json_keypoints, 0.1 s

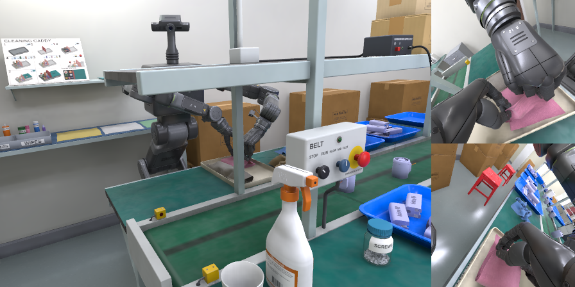R 394 110 45, 10 0 -99, 0 100 0, 0, tips 17 42 125, 24 53 125, 7 50 126, -10 43 56, -22 42 51. L 488 111 46, -11 0 -99, -1 100 0, 0, tips 16 -31 125, 24 -46 124, 7 -45 124, -10 -43 56, -22 -42 51. Base. Camera 1482 -620 461, -83 49 -27, 51 86 -5
{"right": {"points": [381.6, 110.6, 164.8, 394.1, 100.3, 45.5, 394.1, 120.3, 45.4], "thumb": [17.1, 41.7, 124.6], "index": [23.9, 53.3, 125.4], "middle": [7.4, 50.0, 126.3], "ring": [-10.0, 42.8, 55.9], "little": [-21.9, 42.2, 50.8]}, "left": {"points": [500.3, 111.2, 165.2, 487.6, 120.7, 45.8, 487.7, 100.7, 45.9], "thumb": [16.1, -31.2, 124.6], "index": [24.4, -46.0, 124.2], "middle": [7.3, -45.5, 124.4], "ring": [-10.0, -42.8, 55.7], "little": [-21.7, -41.7, 51.1]}, "base": [0.0, 0.0, 0.000]}

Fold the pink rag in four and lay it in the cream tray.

{"right": {"points": [381.1, 105.0, 156.6, 393.6, 94.3, 37.3, 393.6, 114.9, 37.3], "thumb": [17.0, 60.6, 116.8], "index": [21.7, 44.9, 121.6], "middle": [5.1, 39.6, 120.3], "ring": [-10.3, 42.3, 56.2], "little": [-21.6, 42.2, 50.7]}, "left": {"points": [500.7, 105.3, 157.5, 488.1, 114.8, 38.1, 488.2, 94.8, 38.2], "thumb": [17.0, -50.1, 118.5], "index": [21.0, -38.6, 121.5], "middle": [5.4, -39.4, 120.5], "ring": [-10.1, -43.1, 55.3], "little": [-21.3, -41.7, 51.2]}}
